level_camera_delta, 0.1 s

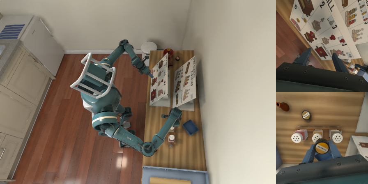R 158 1217 380, 0 100 -1, -14 1 99, 45. L -12 1090 759, 43 90 0, 56 -27 -78, 70. Base. Camera 2192, -9 87 48, 100 10 0

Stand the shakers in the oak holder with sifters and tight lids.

R521510499499466500491 L500500500 B500500500
